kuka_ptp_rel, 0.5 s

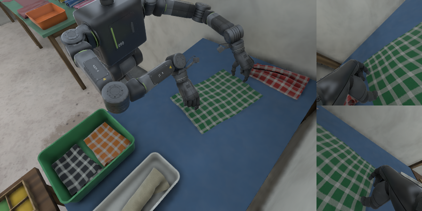R joints 79 14 -91 100 39 -97 103, 484 -1 53, 0 0 -100, 95 -31 0, 35, tips 15 12 124, 15 81 125, 6 43 74, -10 41 66, -21 39 59. L joints 59 51 -57 88 58 -58 19, 582 294 52, 0 0 -100, -97 24 0, 35, tips 15 -13 125, 15 -81 125, 6 -44 74, -10 -40 66, -21 -39 60. Torso joints 271. Base. Camera 778 -454 740, -48 39 -79, 74 66 -12

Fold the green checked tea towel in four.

R: PTP_REL {A1 -2.04, A2 0.26, A3 -1.26, A4 -0.78, A5 -2.19, A6 1.64, A7 0.52}
R: GRIP(34.6)
L: PTP_REL {A1 -1.66, A2 -1.09, A3 -0.42, A4 -2.16, A5 -1.02, A6 2.47, A7 -0.68}
L: GRIP(34.5)
